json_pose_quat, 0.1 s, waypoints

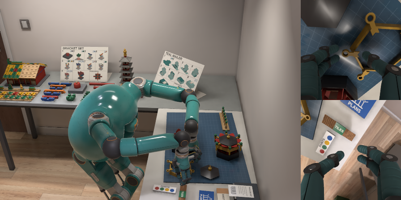R 569 -301 917, 0 0 -100, 77 -64 0, 26, tips 0 -22 146, 12 21 147, -12 21 147. L 527 -23 794, 1 1 -100, -64 -77 -1, 46, tips 0 32 145, 12 -32 147, -12 -31 147. Base. Camera 944 -1391 2008, -37 78 -50, 91 41 -3
{"right": {"position": [0.569, -0.301, 0.917], "rotation": [0.001, -0.906, -0.424, 0.002], "gripper": 0.026, "thumb": [0.000, -0.022, 0.146], "index": [0.012, 0.021, 0.147], "middle": [-0.012, 0.021, 0.147]}, "left": {"position": [0.527, -0.023, 0.794], "rotation": [0.005, -0.941, 0.339, -0.003], "gripper": 0.046, "thumb": [0.000, 0.032, 0.145], "index": [0.012, -0.032, 0.147], "middle": [-0.012, -0.031, 0.147]}, "base": [0.000, 0.000, 0.000]}

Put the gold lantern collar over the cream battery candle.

{"right": {"position": [0.569, -0.300, 0.917], "rotation": [0.001, -0.907, -0.421, 0.002], "thumb": [0.000, -0.022, 0.145], "index": [0.012, 0.021, 0.146], "middle": [-0.012, 0.022, 0.146]}, "left": {"position": [0.527, -0.023, 0.792], "rotation": [0.004, -0.943, 0.334, -0.003], "gripper": 0.025, "thumb": [0.000, 0.021, 0.145], "index": [0.012, -0.019, 0.147], "middle": [-0.012, -0.019, 0.147]}}
